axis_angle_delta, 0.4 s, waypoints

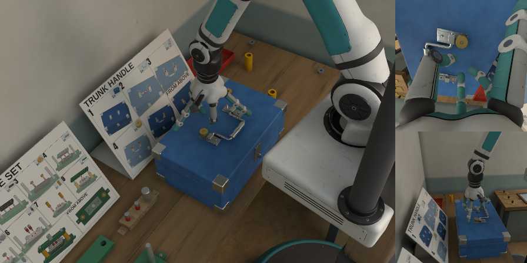R 468 60 200, 0 0 -100, 83 -56 0, 33, tips 0 -24 146, 110 -36 132, 15 20 147, -14 20 146, -109 -35 133. Base. Camera -197 744 1213, 48 -45 -75, -73 -68 -5

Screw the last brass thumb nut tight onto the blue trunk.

position: 1.1 -3.2 0.0; rotation: 0.00 0.00 1.00 44.1; gripper: 3.3; thumb: 0.0 0.0 0.0; index: 0.4 -0.1 -0.4; middle: 0.0 0.0 0.0; ring: 0.0 0.0 0.0; little: -0.3 -0.1 -0.3
base: 0.0 0.0 0.0
